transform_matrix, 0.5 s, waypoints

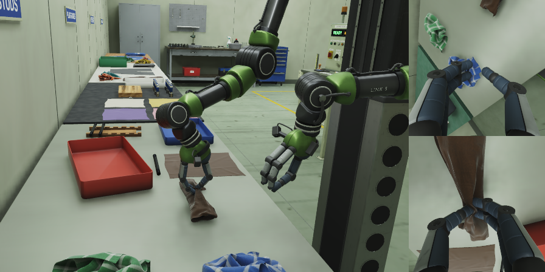R 421 -19 860, 3 0 -100, 100 -1 3, 0, tips 0 -12 142, 12 -1 144, -12 -1 144. L 271 206 971, 58 13 -81, -71 -41 -57, 17, tips 0 17 146, 12 -16 146, -12 -16 147. Base. Camera 609 937 1316, -21 -93 -29, -98 21 4
right matrix: 0.008 0.999 0.033 0.421 1.000 -0.008 -0.004 -0.019 -0.004 0.033 -0.999 0.860; gripper: 0.000; thumb: 0.000 -0.012 0.142; index: 0.012 -0.001 0.144; middle: -0.012 -0.001 0.144
left matrix: 0.404 -0.709 0.578 0.271 -0.903 -0.410 0.129 0.206 0.145 -0.574 -0.806 0.971; gripper: 0.017; thumb: 0.000 0.017 0.146; index: 0.012 -0.016 0.146; middle: -0.012 -0.016 0.147
base: 0.000 0.000 0.000

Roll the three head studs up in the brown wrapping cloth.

right matrix: 0.008 0.999 0.033 0.421 1.000 -0.008 -0.004 -0.019 -0.004 0.033 -0.999 0.865; thumb: 0.000 0.002 0.136; index: 0.012 -0.012 0.138; middle: -0.012 -0.011 0.138
left matrix: 0.404 -0.709 0.578 0.271 -0.903 -0.409 0.129 0.206 0.145 -0.575 -0.806 0.971; index: 0.012 -0.017 0.147
